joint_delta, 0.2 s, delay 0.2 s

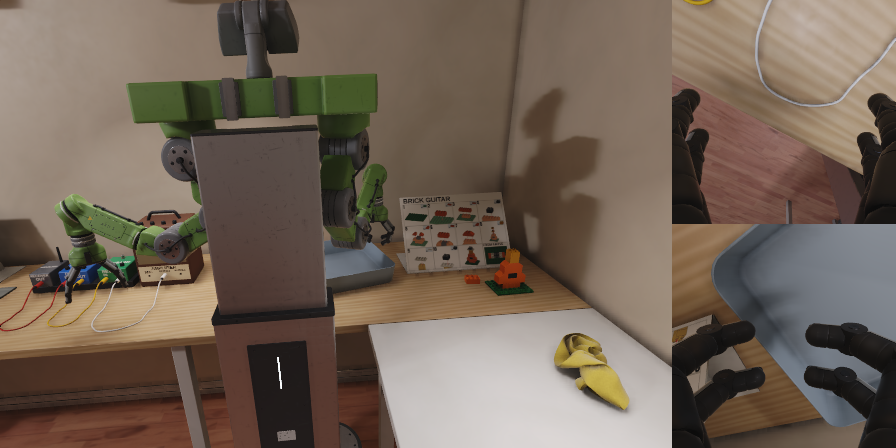R joints 24 -39 75 80 118 150 22, 376 -333 138, 4 -3 -100, 31 95 -1, 35, tips 18 -28 137, 18 23 128, -18 23 128, -18 -23 128. L joints 79 -22 70 67 65 -153 107, 155 568 135, 0 0 -100, 51 -86 0, 126, tips 18 74 147, 18 -74 147, -18 -74 147, -18 74 147. Torso joints 747. Base. Camera -912 -102 673, 94 -6 -33, -8 -100 -4

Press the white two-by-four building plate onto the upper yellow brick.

R278493475528491505894511t500498494i500508502m500508502r500491503 L500496510493500501499500 T498 B500500500
